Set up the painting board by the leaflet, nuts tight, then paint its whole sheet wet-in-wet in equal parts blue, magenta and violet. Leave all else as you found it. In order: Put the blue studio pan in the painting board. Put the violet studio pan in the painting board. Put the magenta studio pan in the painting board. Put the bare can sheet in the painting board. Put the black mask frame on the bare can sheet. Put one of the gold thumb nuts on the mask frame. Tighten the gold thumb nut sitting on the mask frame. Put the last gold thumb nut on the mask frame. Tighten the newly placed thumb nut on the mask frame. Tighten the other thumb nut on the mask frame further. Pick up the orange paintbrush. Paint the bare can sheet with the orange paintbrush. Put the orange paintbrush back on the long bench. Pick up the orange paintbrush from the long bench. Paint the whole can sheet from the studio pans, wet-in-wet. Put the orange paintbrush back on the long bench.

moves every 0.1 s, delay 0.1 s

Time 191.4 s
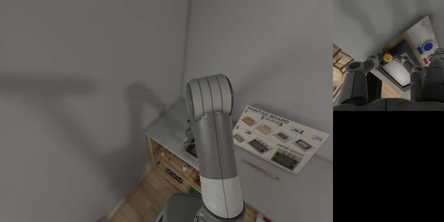C543 R545690368502600501596498526028t500473676i530622660m500524679r470616664e524544309

Ri500501499r500509492
Rr500505496
R500500500500504500500t500505500m500495500r500504496
R500500500500525500500m500494500r500502498
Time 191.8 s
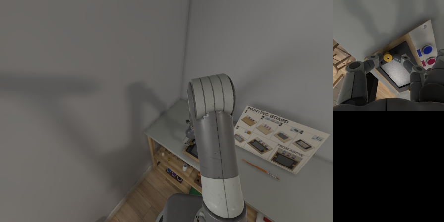C543 R546690368502600500596498527026t500474676i530624657m500524679r470623658e525544309

R500500499500547500500t500505500m500494500
R500500499500556500500t500500499m500497499
R501500500500558500500t500505498i500499501m500492497r500499501
R500501500500558499500t500508497i500493506m500486495r500493506
